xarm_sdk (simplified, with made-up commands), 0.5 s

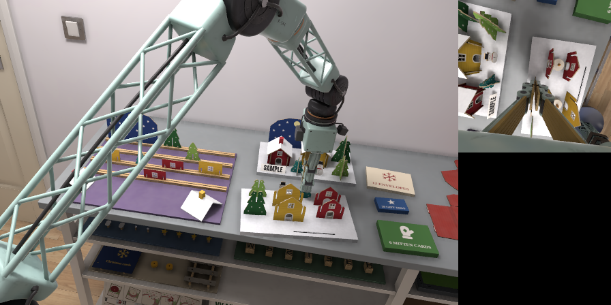R 757 -504 67, 0 0 -100, -99 -13 0, 1. Camera -255 -398 857, 81 12 -57, 18 -98 5
arm.set_servo_cartesian([757.2, -504.1, 67.1, 179.8, -0.2, -82.4])
arm.set_gripper_position(6)

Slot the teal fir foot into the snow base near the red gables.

arm.set_servo_cartesian([757.2, -504.2, 61.3, 179.9, -0.2, -82.4])
arm.set_gripper_position(54)
